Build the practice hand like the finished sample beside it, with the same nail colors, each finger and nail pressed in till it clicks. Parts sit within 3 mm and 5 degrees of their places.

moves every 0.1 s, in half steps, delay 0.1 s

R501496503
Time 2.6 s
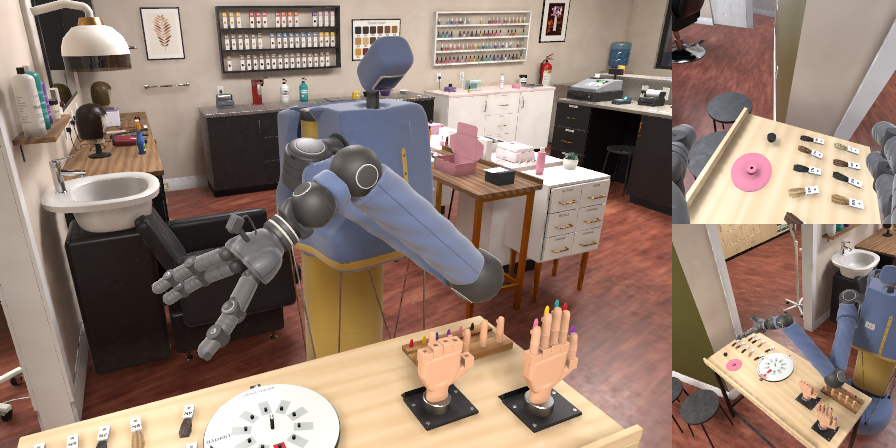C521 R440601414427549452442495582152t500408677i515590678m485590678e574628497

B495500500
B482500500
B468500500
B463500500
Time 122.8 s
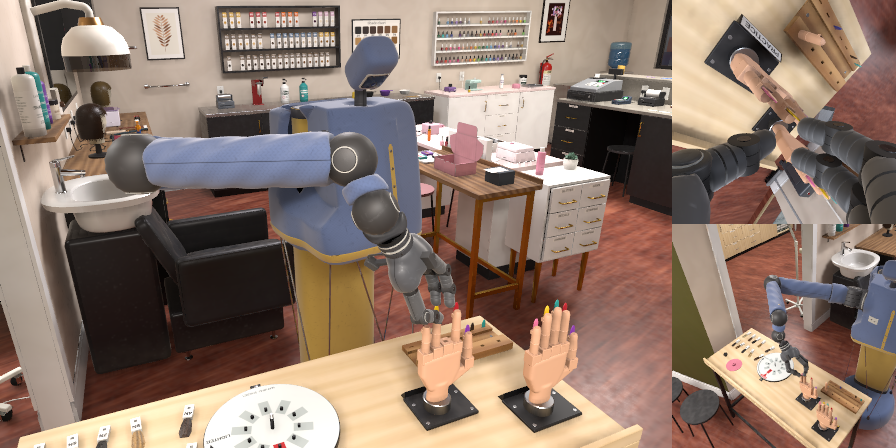C521 R545625456548584525538454580016t500481676i515521677m485518678e404557483

R502504505497502501500i500494501
R502492505i500493501
R503482506i500493501
R502478505i500494500
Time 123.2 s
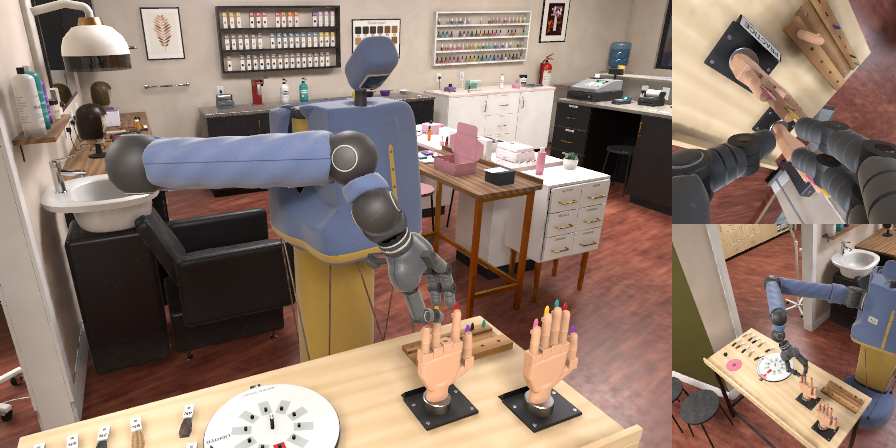C521 R546624456548584525539454580014t500481676i515518679m485518678e404557483

R502482505i500497499
Ri500502499
hold
R501496503
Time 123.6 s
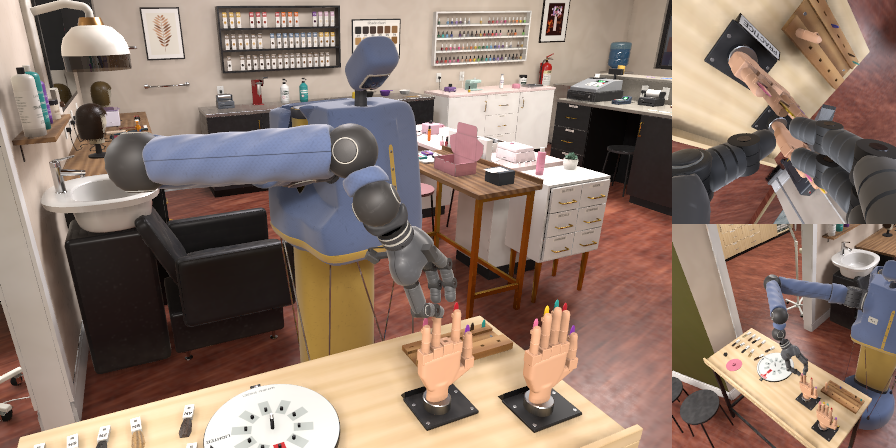C521 R546622457548584524539455580012t500481676i515515678m485518678e404556483

R500492504t500496500i500506500m500504500
R501468507t500487500i500514500m500513500
R501444512498498499500t500479500i500521500m500520500
R501446532496494498500t500483500e493480510
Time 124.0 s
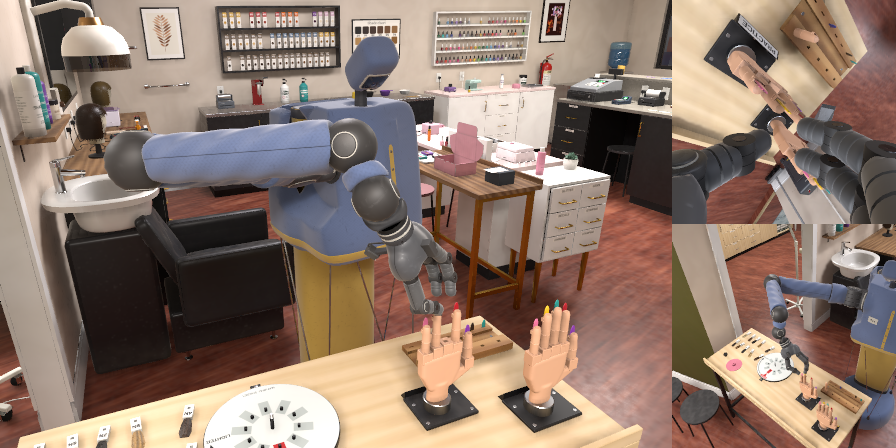C521 R546618457549584524539455580027t500474676i515524678m485524678e404556483

R499468556494490499500m500511500e484486512
R500500584490484497500e477502513
R500528600488480496500
R504548607487478495500
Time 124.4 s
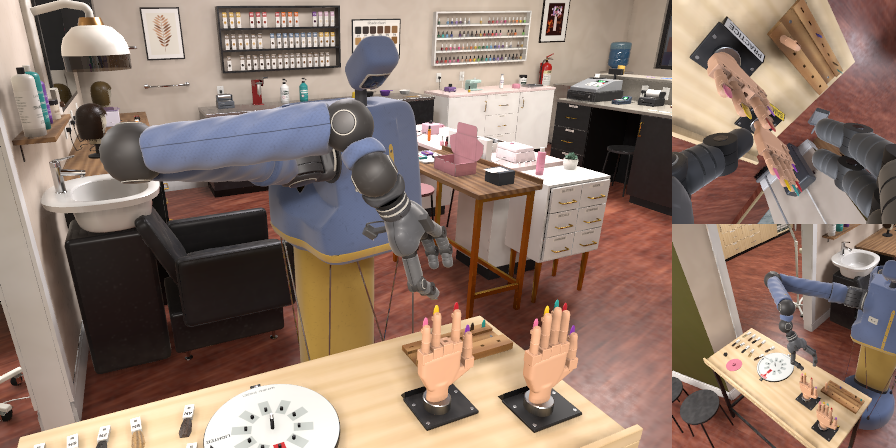C521 R546613467548585523533458585055t500460676i515538678m485538678e401552486

R509560601485476494500
R516574588485474494500
R523586576487474495500e508526489
R525598559487476495500e517526484
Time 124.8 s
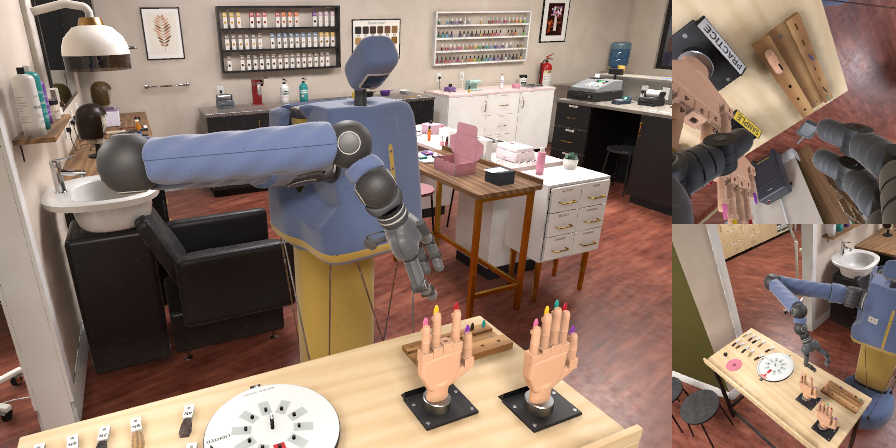C521 R548628489547586522514468594055t500460676i515538678m485538678e399558486

R526602541488480496500
R520604527490486497500
R512604516495492497500
R505600507496496498500e508544489
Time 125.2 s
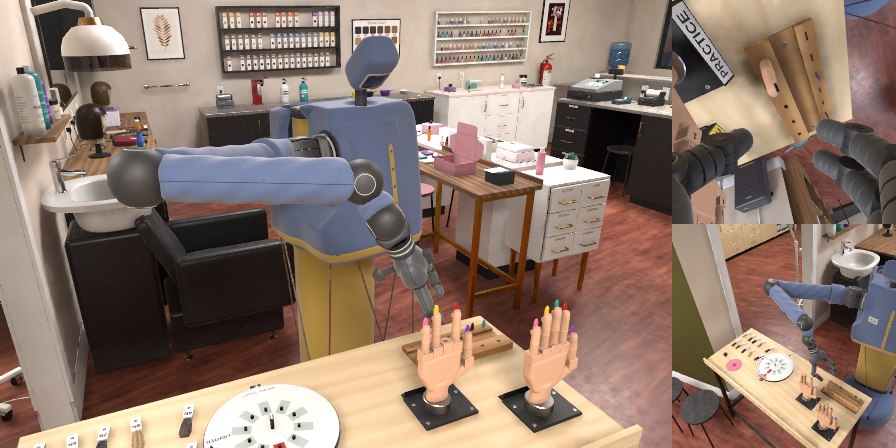C521 R552650497546586521501476597055t500460676i515538678m485538678e404564481

R502592505498498499500e509538491
R503576504
R501558503
R499532502
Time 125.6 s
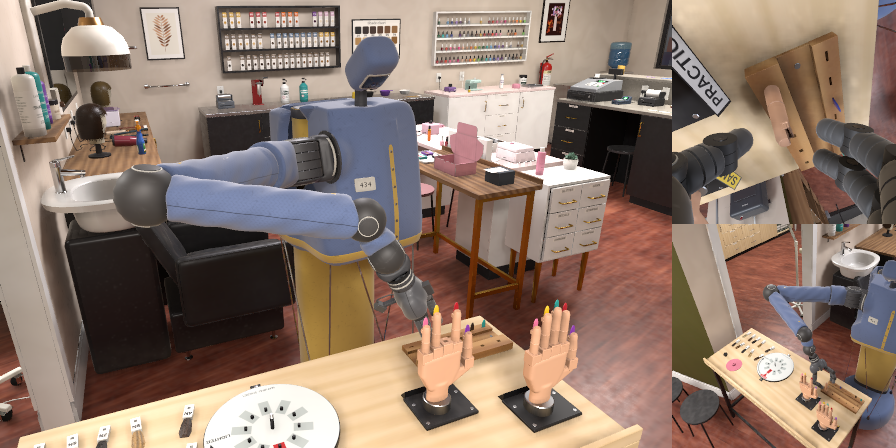C521 R553668497546586522500476597055t500460676i515538678m485538678e407572478

hold
hold
hold
Rt500509502i500494502
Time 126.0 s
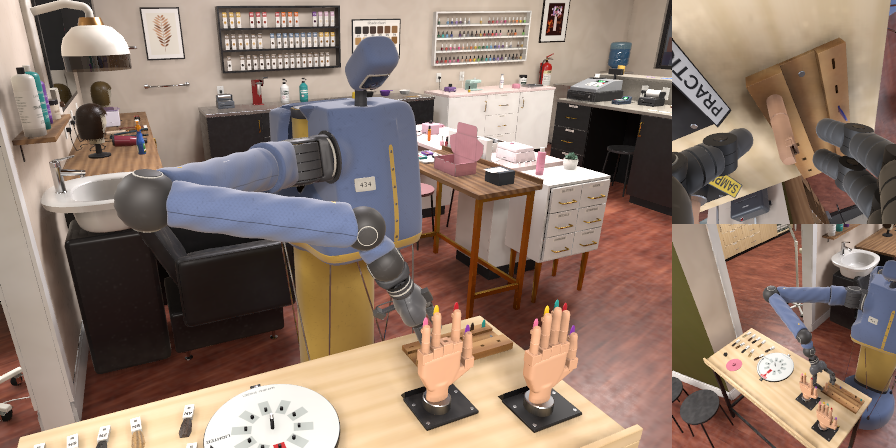C521 R553671497546586521500476597055t500460676i515538678m485538678e407574478

hold
Rt500510501i500494502
Rt500512500i500493501
Rt500513499i500492500
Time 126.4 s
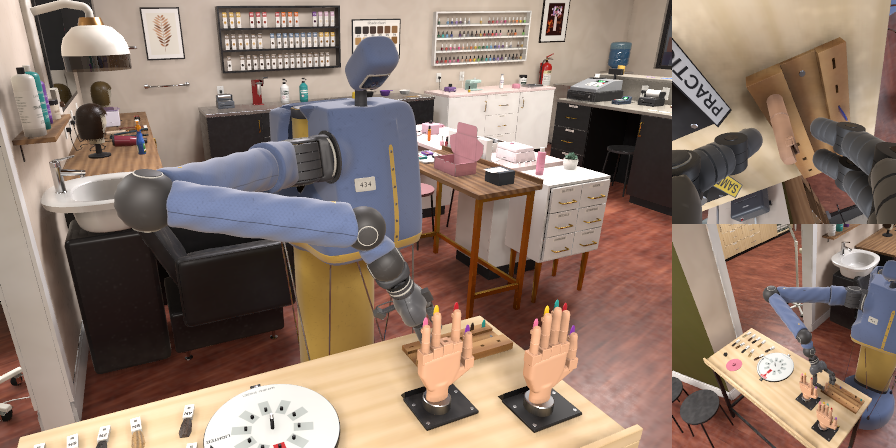C521 R553671497546586521500476597045t500469678i515533680m485538678e407574478

Rt500513499i500491500
Rt500508499i500491499
Ri500491499
Ri500490498
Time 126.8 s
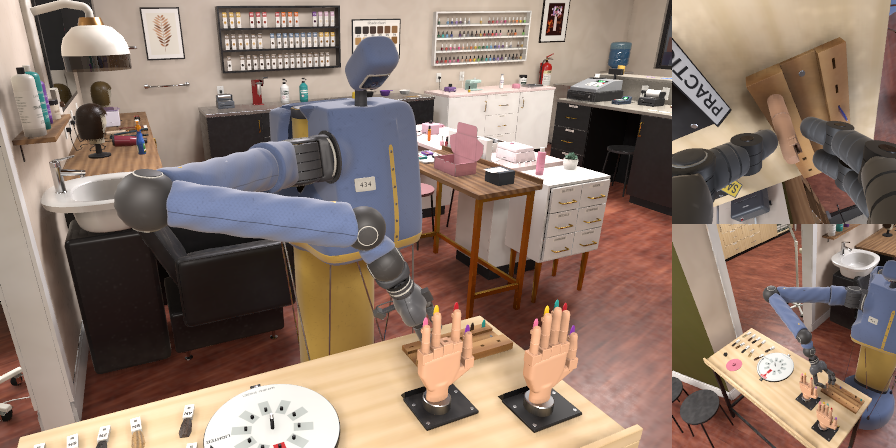C521 R553671497546586521500476597025t500483677i515523680m485538678e407574478

Ri500491499
hold
Rt500501499i500491498
R501494503i500490497
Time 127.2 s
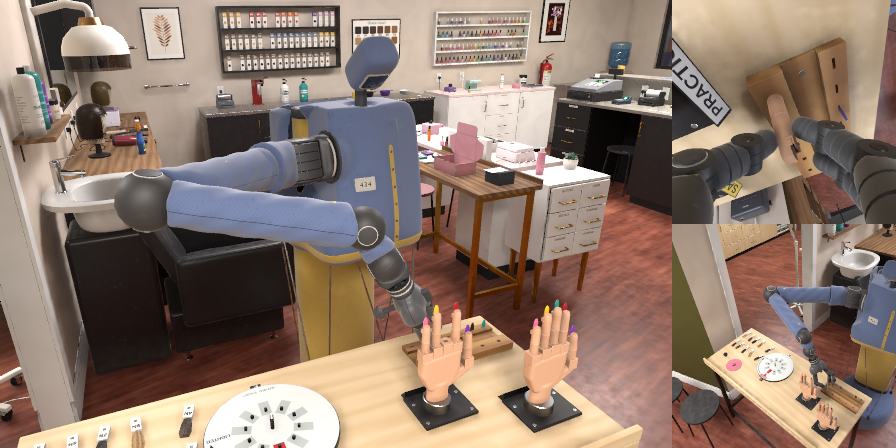C521 R553671497546586521500476597022t500483677i515516679m485538678e407574478

R501482503t500503498i500489497
R502464501t500506497i500489496
R502436501t500509497e491474509
R500412500t500511496e486458513
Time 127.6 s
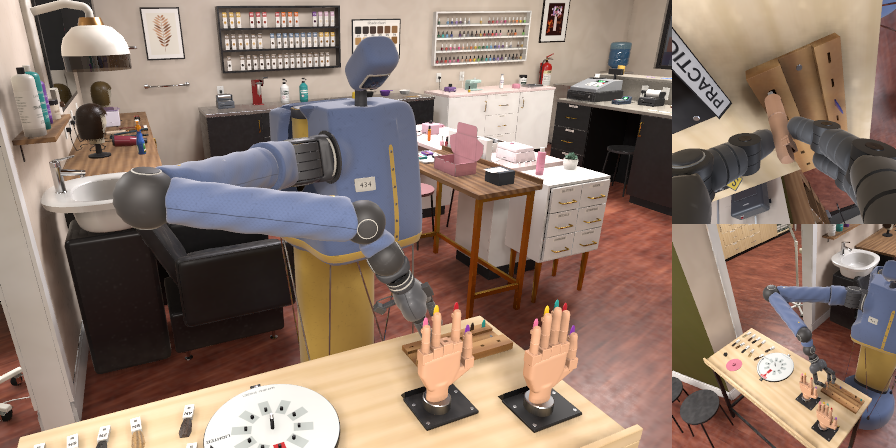C521 R553666497546586521500476597021t500481677i515512678m485538678e407573478

R498394495500502500500
R495386484500504500500
R494388469501506503500
R492394455501508503500e487460516
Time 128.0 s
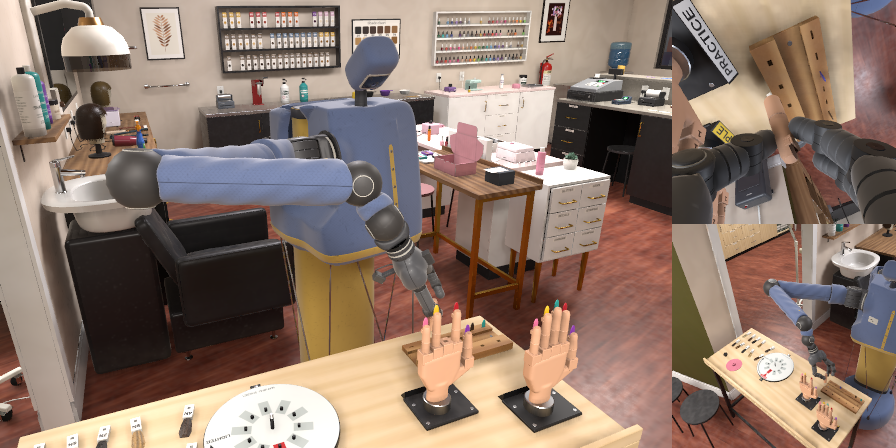C521 R552645494547586520502476597020t500483676i515513679m485538678e404564481

R496400441502510501500e490464515
R498404433502510501500e496466512
R501412426502510501500e506472506
R504422420502510501500e512472502
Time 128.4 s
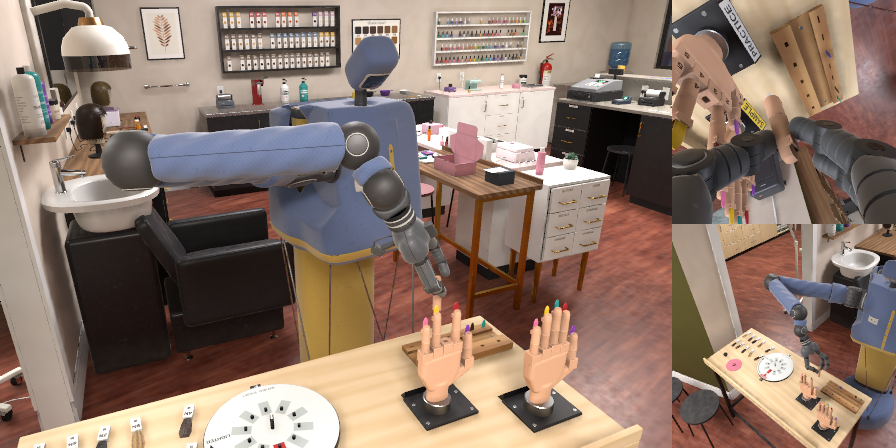C521 R551624481548586518509475596020t500483676i515513679m485538678e402556484

R506446426502508501500e517478498
R506474438499508502500
R507522458499506502500
R504562475
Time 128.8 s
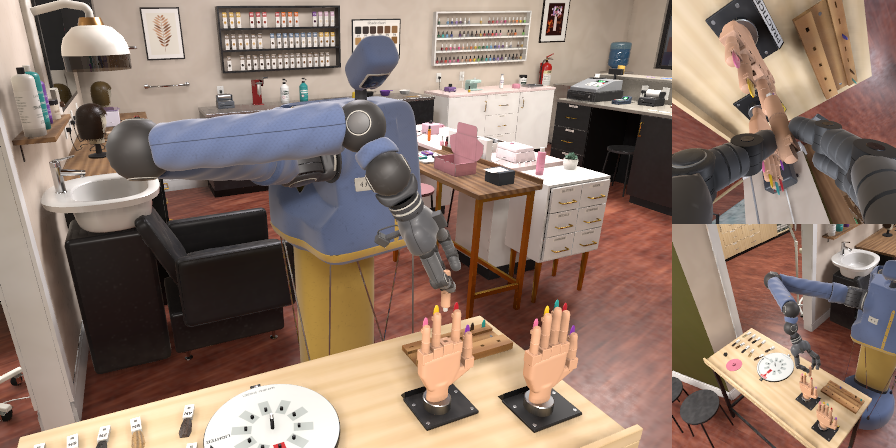C521 R552616466548586516515474595020t500483676i515513679m485538678e405551484

R501572489
R499556497
R500528504
hold
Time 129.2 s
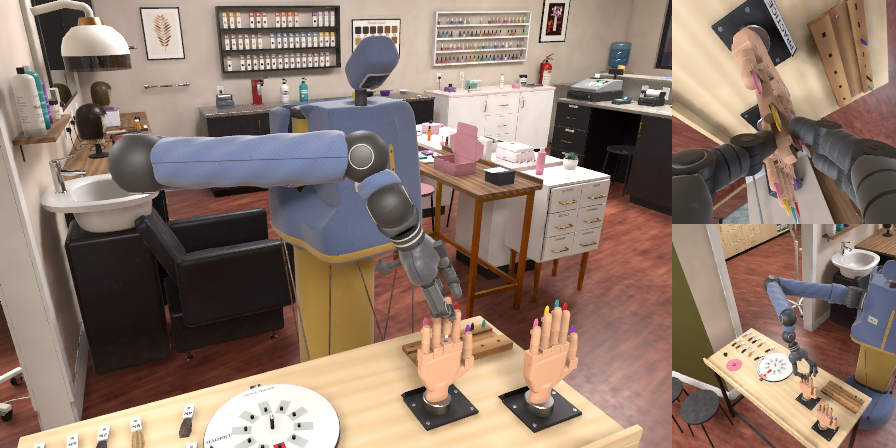C521 R552628463548586516515474595020t500483676i515513679m485538678e406557482

hold
hold
R502498501504502502500e504494500
R504500500508504502500
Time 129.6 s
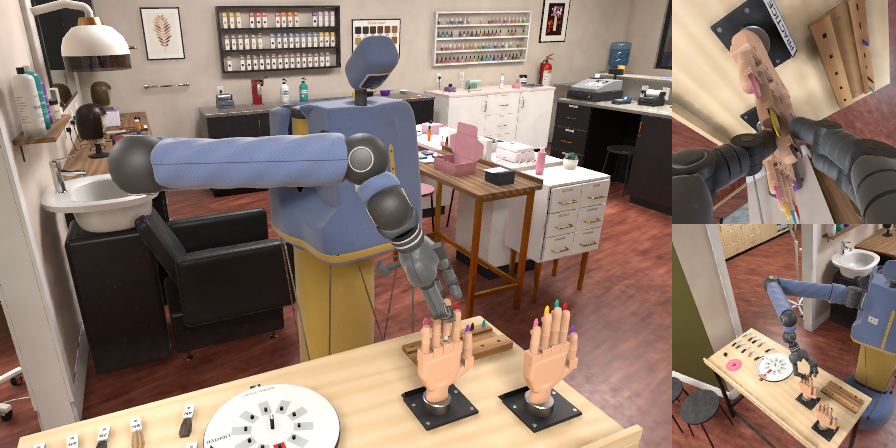C521 R552629464548586516515474595020t500483676i515513679m485538678e406557482

R504502502
R501504503
R501502503
R501502503
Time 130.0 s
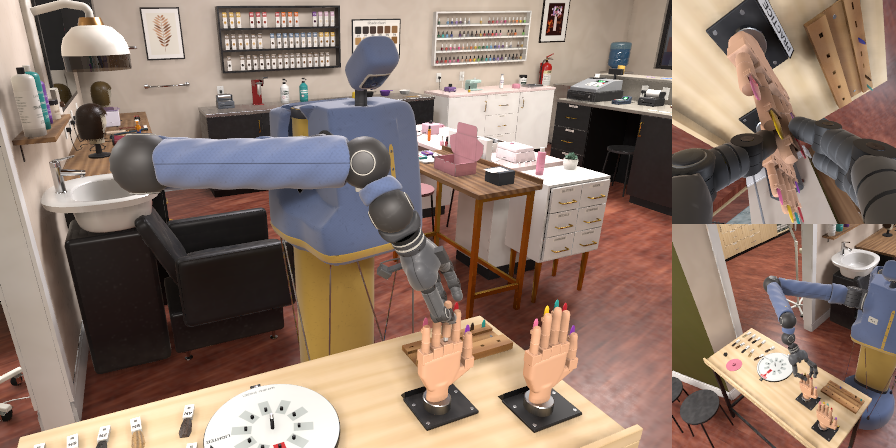C521 R552630463548586518517471594020t500483676i515513679m485538678e407557481

R501504503500498500500
R501506503500496500500
R501508503500492500500
R503508504500488500500
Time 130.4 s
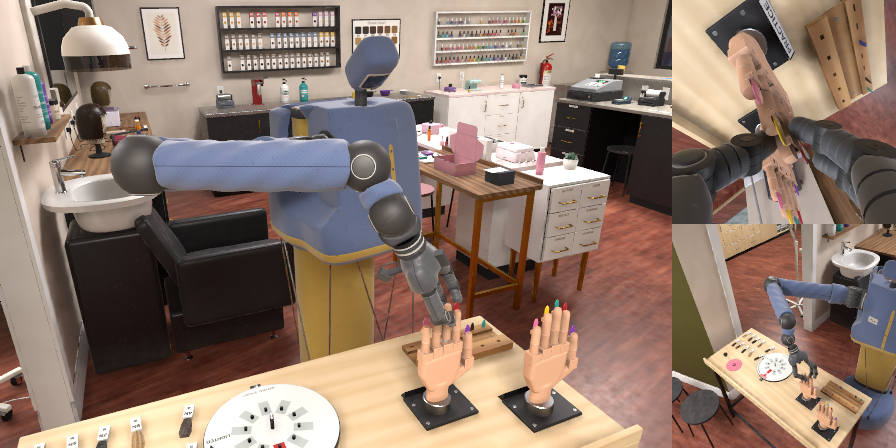C521 R552632463547586519515471594020t500483676i515513679m485538678e407557481

R503504504
hold
hold
hold
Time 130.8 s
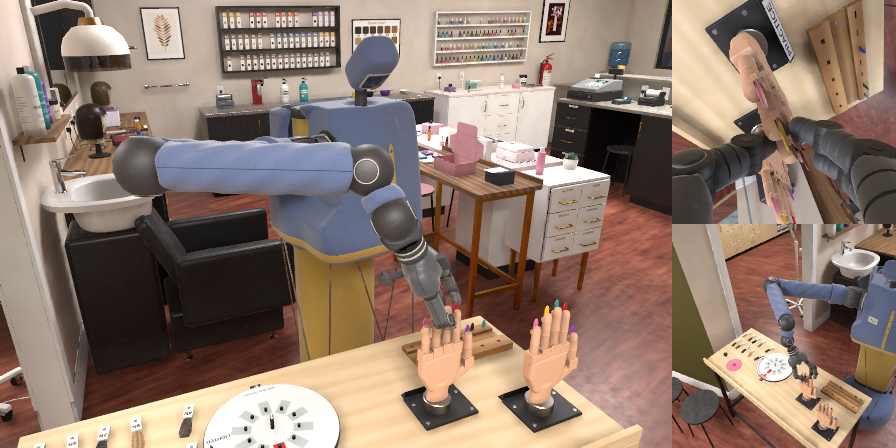C521 R552633463546586522511470595020t500483676i515513679m485538678e408557480

hold
Rt500501500i500499500
Rt500499500i500499500
Rt500498500i500501500m500502500
Rt500497500i500502499m500503500
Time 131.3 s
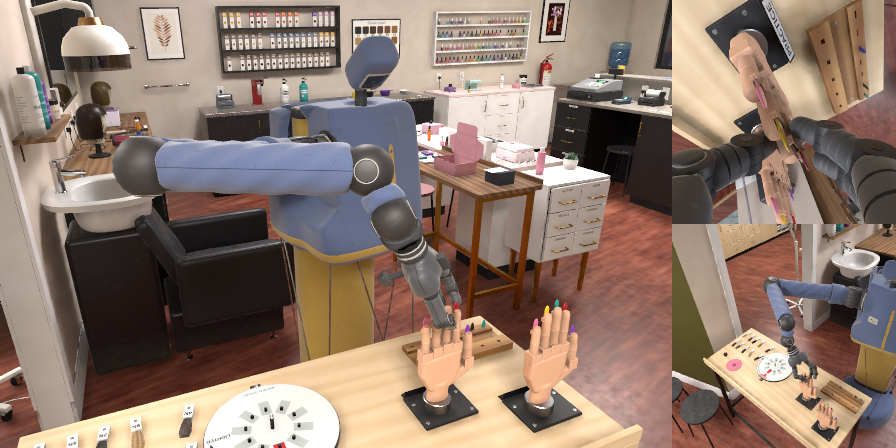C521 R552633463546586521511470595021t500483677i515515679m485538678e409557480

Rt500497500i500504499m500505500
Rt500488500i500512499m500508500
Rt500483499i500520499m500512500
Rt500485500i500517500m500508500
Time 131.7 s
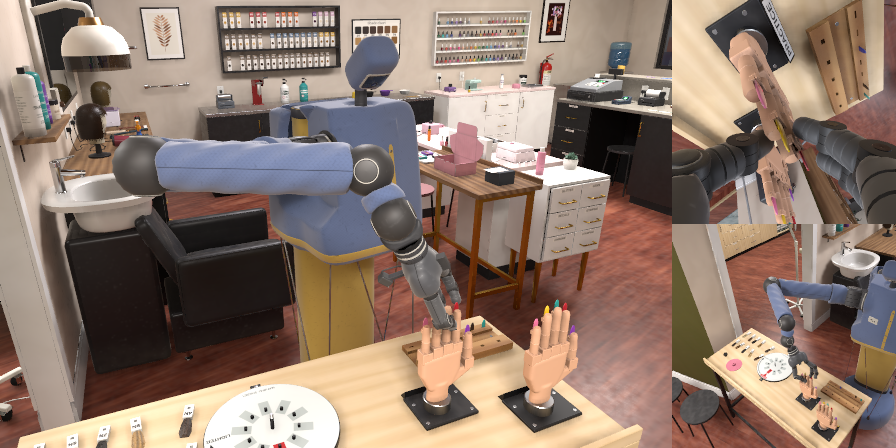C521 R552633463546586521511470595030t500478677i515519678m485543678e409557480

Rm500502500
Rm500497500
Rm500494500
Rm500493500
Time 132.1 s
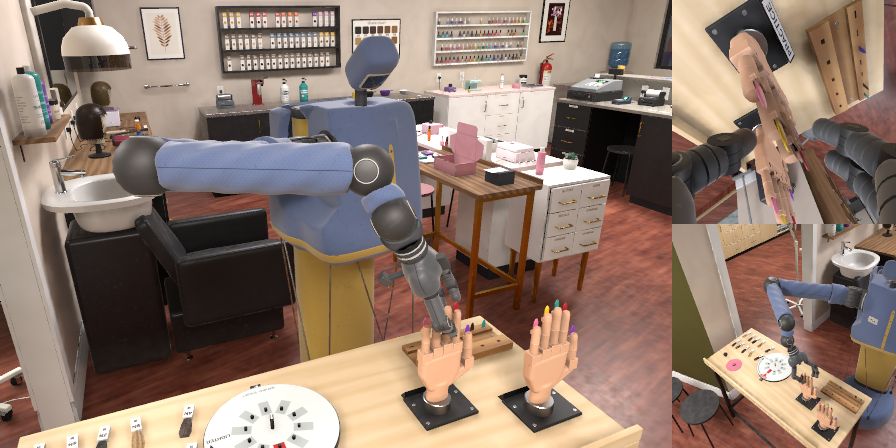C521 R552633463546586521511470595056t500464677i515535678m485550678e409557480

R501484503m500493500
R501460503m500493500
R501446494m500493500
R502454479499498502500m500494500
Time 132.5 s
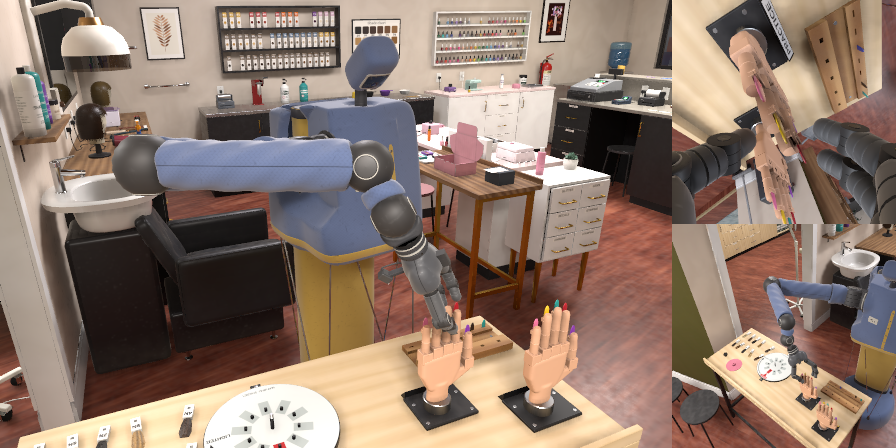C521 R552630463546586521511471595053t500463677i515535678m485542678e408556481

R503472465
R505488457e516488495
R503496465
R502498483
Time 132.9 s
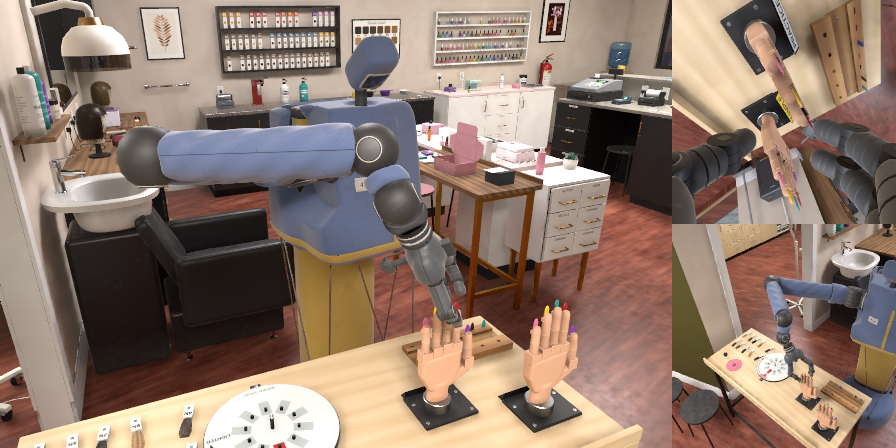C521 R553624458546586522510471595050t500463677i515535678m485536678e412553480

hold
hold
hold
hold
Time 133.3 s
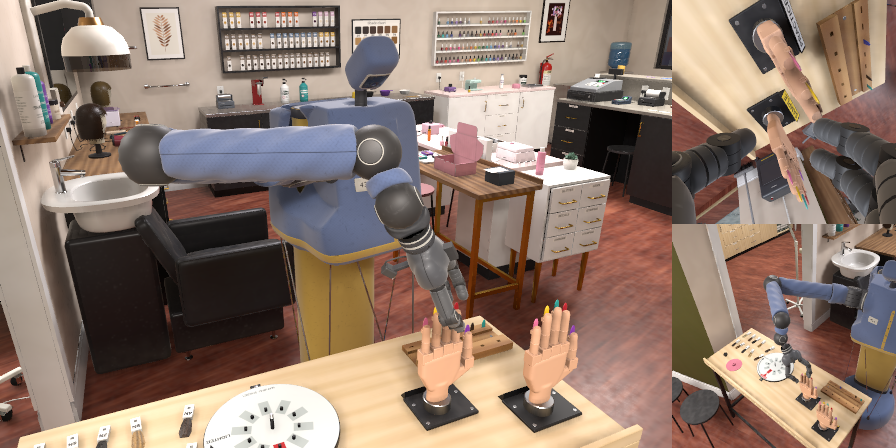C521 R553624454546586522510471595050t500463677i515535678m485536678e413552480

R501500503
R501506503
R501512503
R501516503
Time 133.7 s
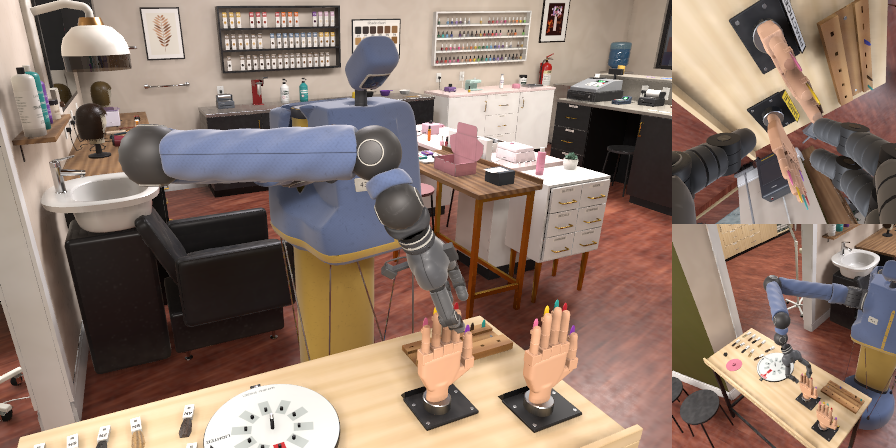C521 R553625454546586522510471595050t500463677i515535678m485536678e413553480

R501520503
R501526503i500496500
R501532503i500496501
R500538504
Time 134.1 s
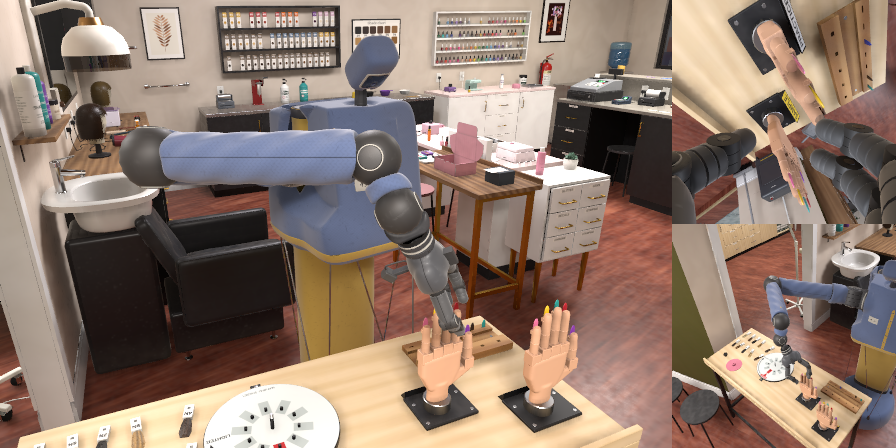C521 R553626453546586523510470595051t500463677i515537677m485536678e413554479

Ri500495502
R501532507i500494503
R501516507
R500498509i500493504
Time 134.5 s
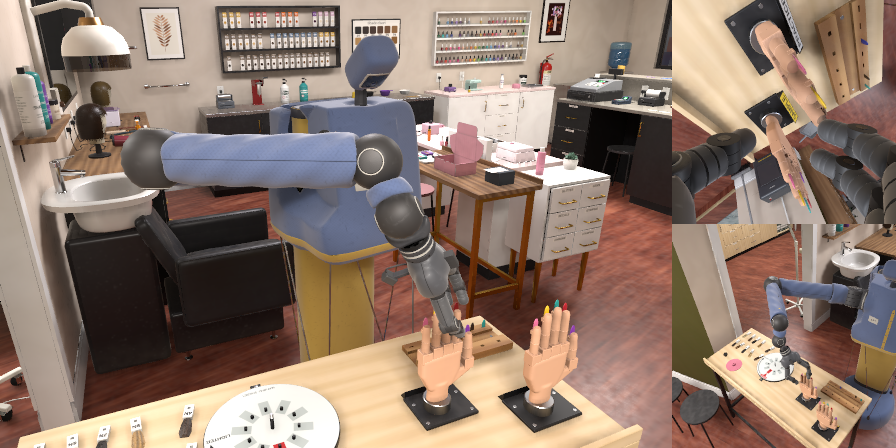C521 R553626453546585525510467594052t500463677i515539676m485536678e414554479

R500486509i500493504
R501482507i500493502
R502484505e493492505
Ri500501499e494494503
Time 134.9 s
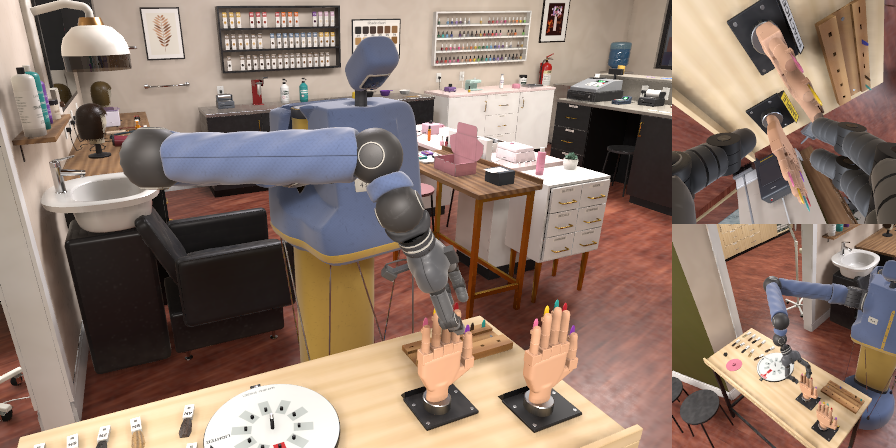C521 R553625453545586523510469595049t500463677i515533680m485536678e413553479

Ri500504498
hold
R501494503t500505500i500492499m500496500
R502472505t500512500i500487500m500488500
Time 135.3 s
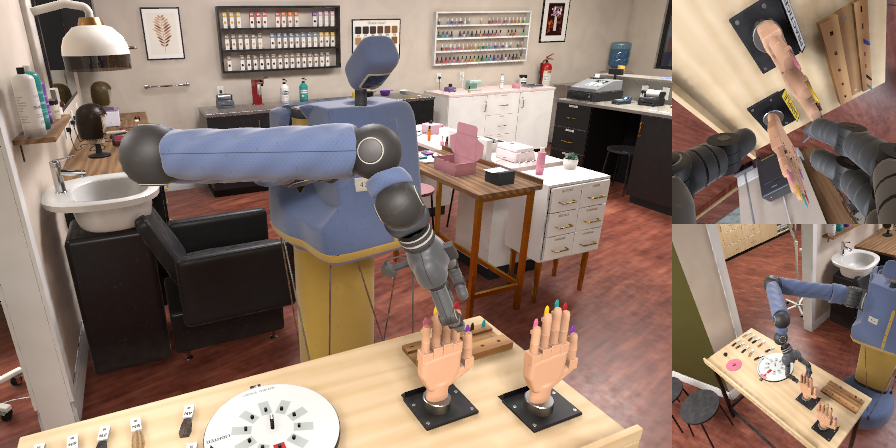C521 R553624454546586522510471595049t500463677i515534678m485536678e413552480

R505450512t500512500i500488500m500488500
R512448532500502500500t500512500i500489500m500488500
R521466554504504502500t500506500i500494500m500490500
R529494577504506505500t500505500i500495500m500495500e505496498
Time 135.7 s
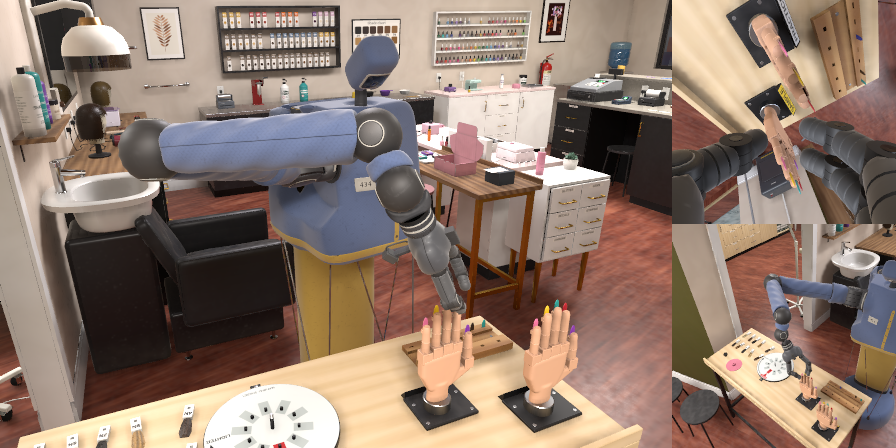C521 R554616456546586521511471595025t500475677i515522678m485524678e413550481

R536520592504506505500t500501500i500499500m500499500e510504494
R539534601505506503500t500504499i500497499m500498499e512514491
R540536599505506503500t500502500i500499500m500498500e518518487
R540536599505506503500t500503499i500497499m500497499e524516486
